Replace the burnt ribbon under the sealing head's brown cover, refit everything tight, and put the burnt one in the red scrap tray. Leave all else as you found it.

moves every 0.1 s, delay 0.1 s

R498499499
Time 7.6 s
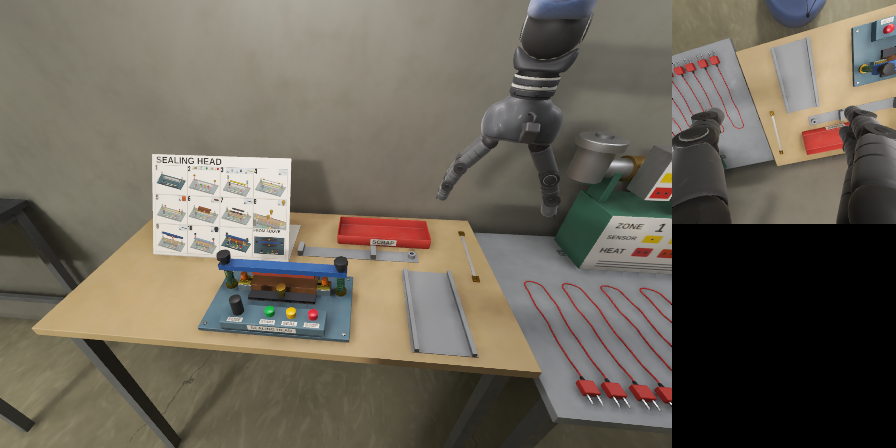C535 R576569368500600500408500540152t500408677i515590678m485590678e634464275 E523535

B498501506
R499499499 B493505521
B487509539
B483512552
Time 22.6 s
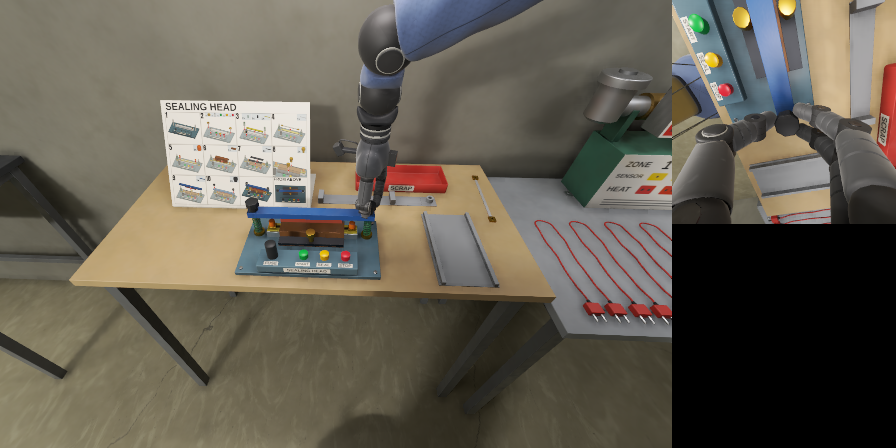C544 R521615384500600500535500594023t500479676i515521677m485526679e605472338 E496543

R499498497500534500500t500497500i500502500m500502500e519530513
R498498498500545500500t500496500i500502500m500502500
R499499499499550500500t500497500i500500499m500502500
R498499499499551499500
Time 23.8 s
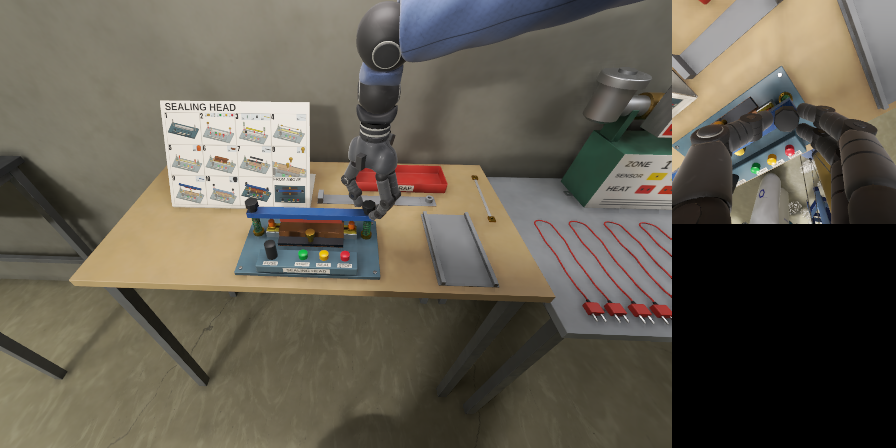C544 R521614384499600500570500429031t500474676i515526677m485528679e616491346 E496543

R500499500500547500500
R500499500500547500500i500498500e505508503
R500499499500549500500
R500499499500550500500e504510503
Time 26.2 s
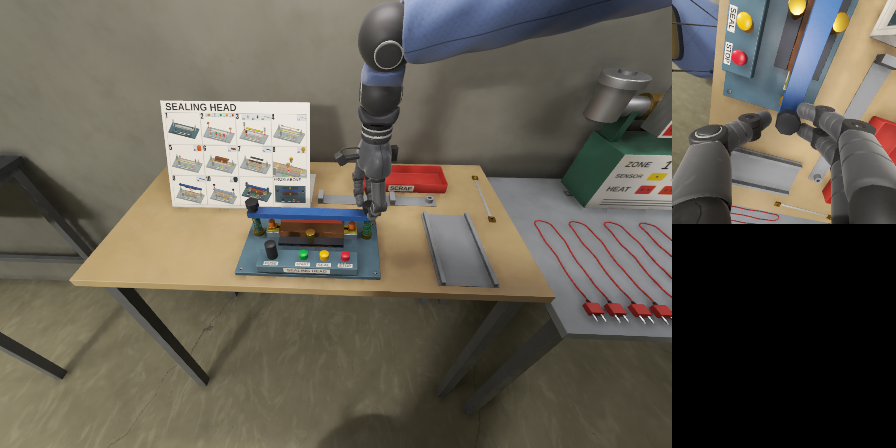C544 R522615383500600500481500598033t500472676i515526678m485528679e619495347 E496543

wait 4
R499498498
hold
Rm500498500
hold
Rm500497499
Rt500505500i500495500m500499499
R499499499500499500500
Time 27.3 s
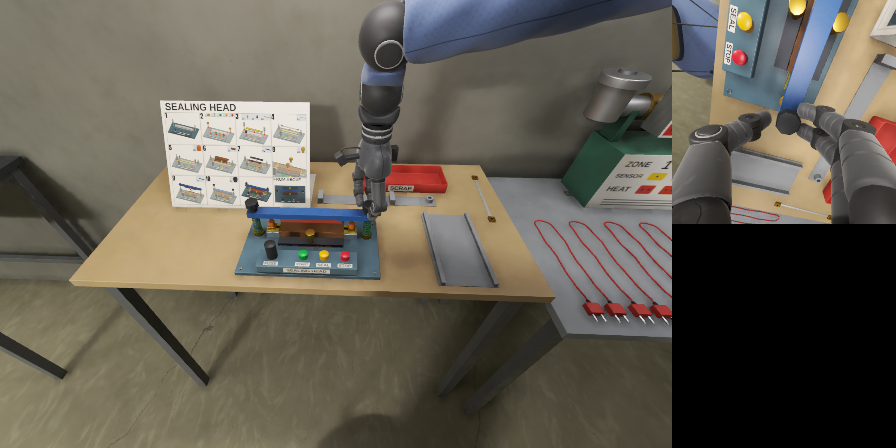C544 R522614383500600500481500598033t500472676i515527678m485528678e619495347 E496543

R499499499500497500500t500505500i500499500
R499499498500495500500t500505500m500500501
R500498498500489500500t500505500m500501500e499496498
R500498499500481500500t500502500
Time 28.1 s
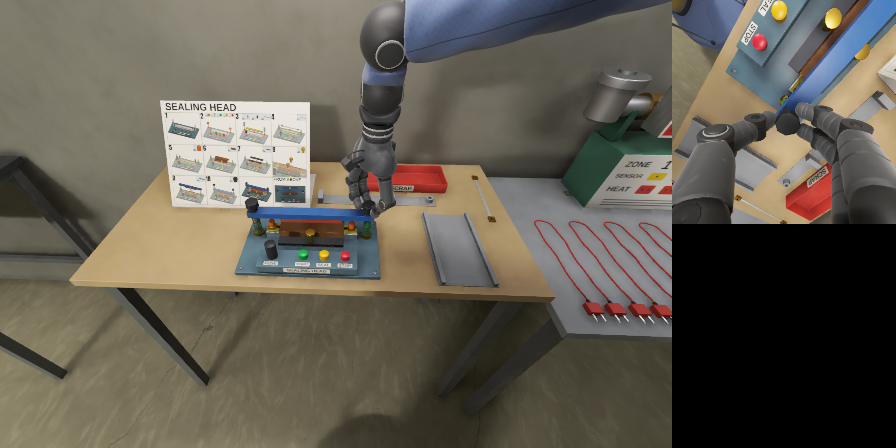C544 R522614383500600499440500580024t500479677i515523678m485527678e618493346 E496543

R500498500500451500500e497492497
R499498501500450500500m500492498
R498498501500450500500e495491497
R498498501501450500500i500494498
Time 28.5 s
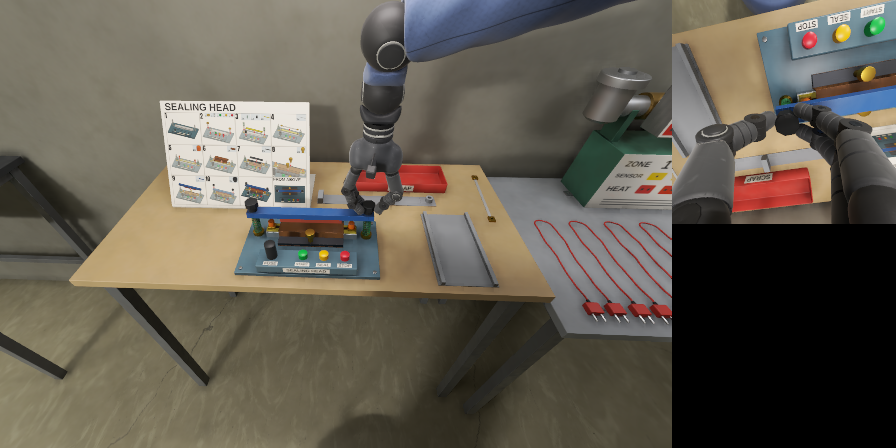C544 R523614383500600500402500520023t500479676i515521677m485526677e616489344 E496543

R497498500501450500500e494491498
R496498500500450500500
R495498500500451500500e493491498
R495498499500450501500e494491496
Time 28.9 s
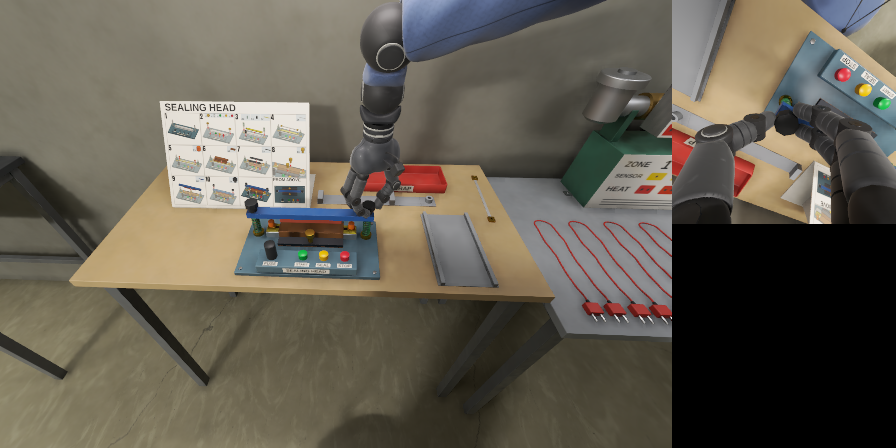C544 R523615384500600500413500450023t500478676i515521677m485525677e613485343 E496543

R495498499500450501500e494492497
R495498499500450500500e493492498
R494498498500450500500i500496499m500494498e493492498
R494498497500450501500e493492497
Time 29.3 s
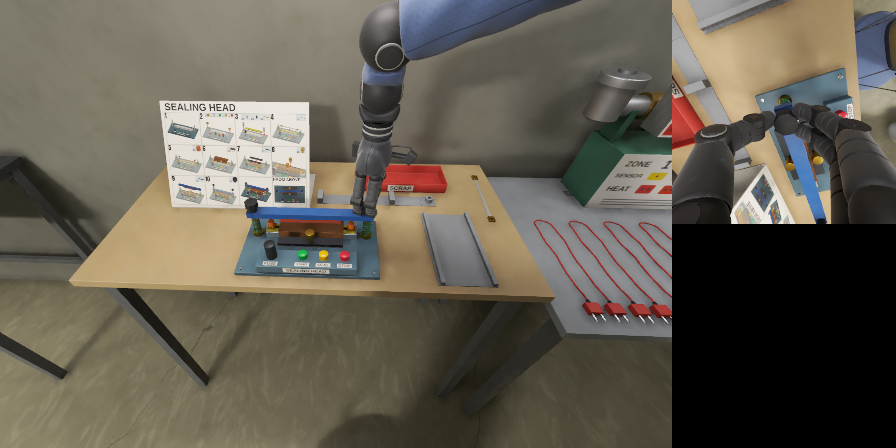C544 R522614385500600500468500405023t500478676i515520677m485525677e610480341 E496543

R494499496500450501500e494491497
R494499495500449501500e492491497
R494498495500450500500e492492497
R494499494500450500500e492492497
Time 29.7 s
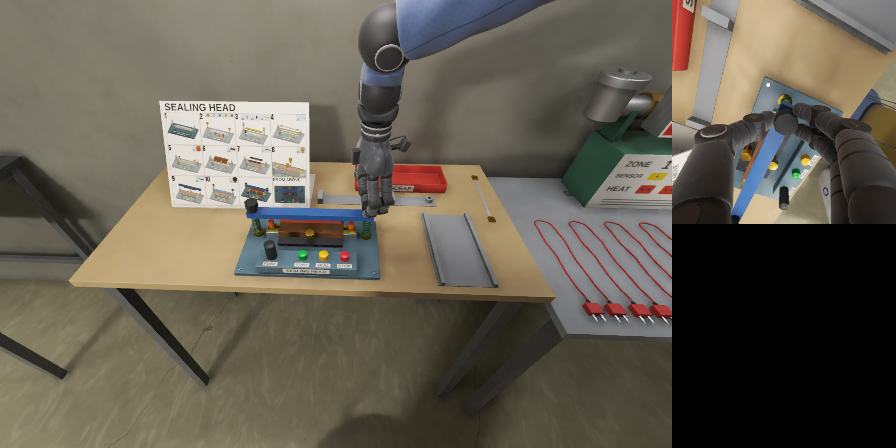C544 R522614385500600500539500408023t500478676i515521677m485525677e606475339 E496543

R495499494499450500500e493492497
R496499493499450501500e493491496
R497499493499450501500i500492497m500493498
R497499492500450500500
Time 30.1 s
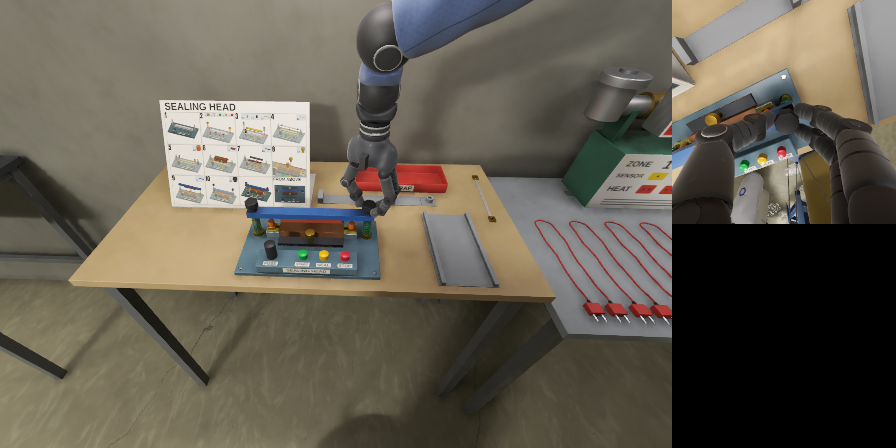C544 R521614385500600500590500457023t500478676i515522678m485525677e603470337 E496543

R498499492500450500500e492491496
R498499493499450500500e491490495
R500499493499450500500e491491496
R500499493499451500500e492492496
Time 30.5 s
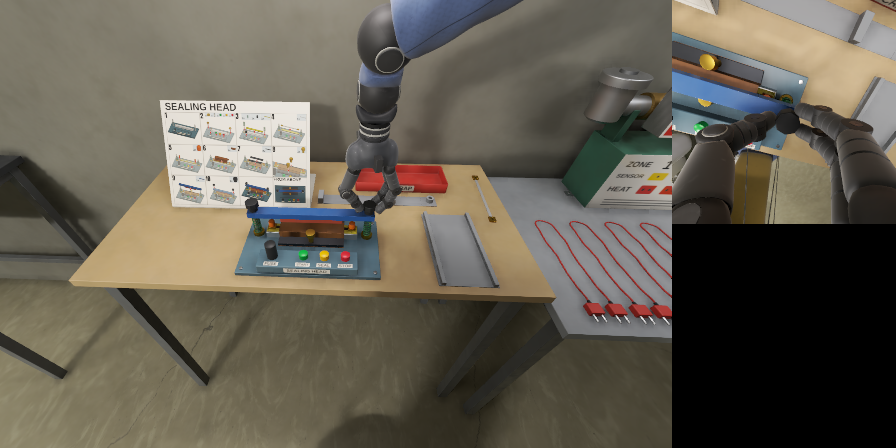C544 R521614384500600500596500528023t500479676i515523678m485526677e599465334 E496543

R501499494499451500500e493492496
R501499495499456500500e505505502
R501499495500464500500e521521511
R501499496500475500500t500509496i500489496m500490497e526527514
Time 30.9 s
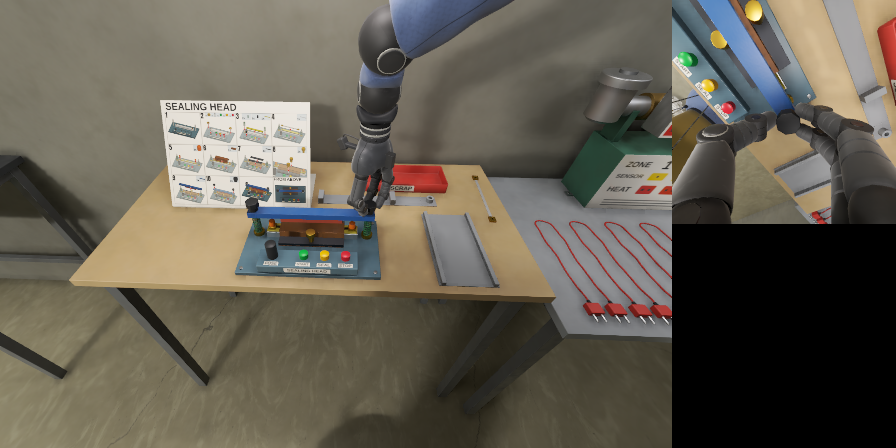C544 R521614383500600500556500583023t500480676i515524678m485527678e597462333 E496543

R501499497499483500500e521524512
R500499497499491500500
R500499497
hold
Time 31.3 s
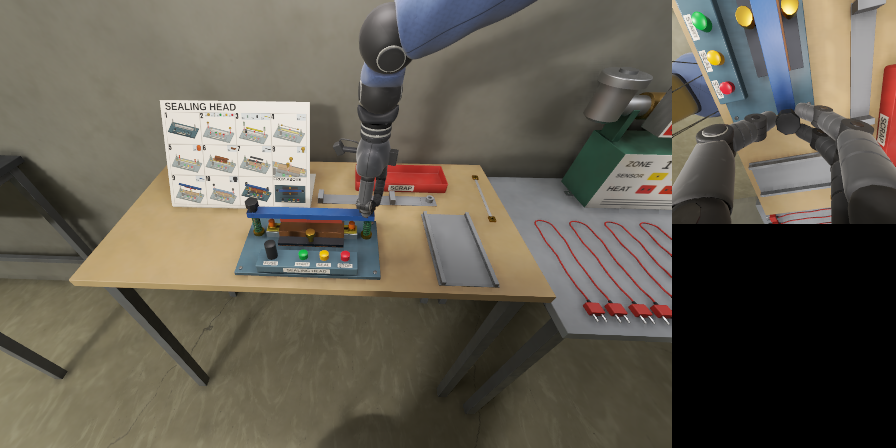C544 R521614383500600500531500595023t500480676i515523677m485526677e604470336 E496543

hold
R499499499500500500500
hold
hold
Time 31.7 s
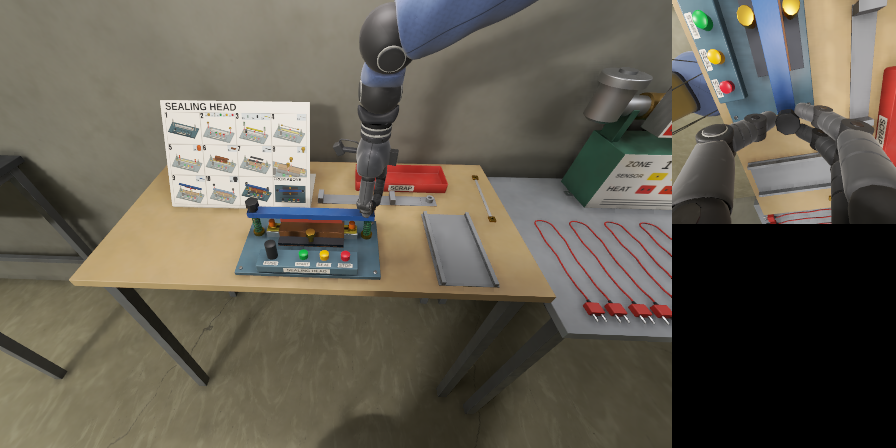C544 R521614383500600500530500595023t500479676i515523677m485526677e604470337 E496543

hold
R499499499500500500500
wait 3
R500499498500503500500t500508497i500492498m500493498e505507503
R500499497500506500500t500503499i500497499m500497499e510513506
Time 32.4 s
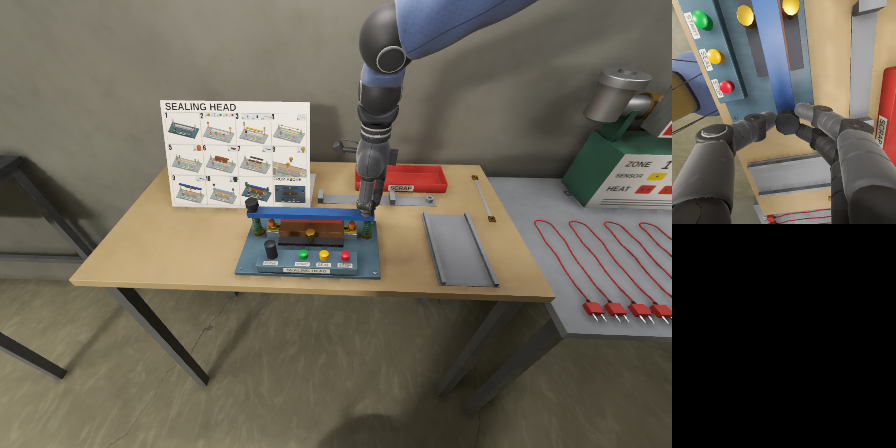C544 R521614383500600500530500595023t500479676i515523677m485526677e604470337 E496543

R500499497500513500500t500499500i500501500m500501500e513519509
R500498497500522499500t500498500i500502500m500502500
R500499498499535499500t500497500i500502500
R498499498499545500500m500501500
